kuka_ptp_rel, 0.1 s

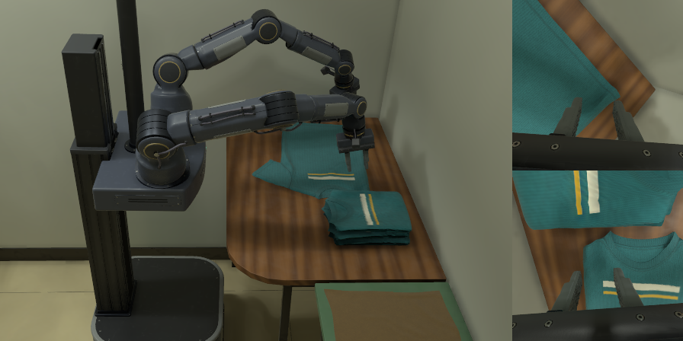R joints -3 74 34 52 117 -65 132, 667 -28 110, 21 0 -98, -98 1 -21, 43. L joints 1 64 -20 50 -21 52 -49, 686 359 109, 18 28 -94, 75 59 32, 42. Torso joints 551. Base. Camera 267 -1585 1163, 4 82 -57, 100 -3 3

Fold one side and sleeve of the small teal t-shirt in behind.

R: PTP_REL {A1 -0.01, A2 -0.52, A3 0.02, A4 0.87, A5 0.16, A6 -0.21, A7 0.70}
L: PTP_REL {A1 -0.30, A2 -0.61, A3 -0.39, A4 0.81, A5 0.93, A6 0.26, A7 2.99}
L: GRIP(44.6)
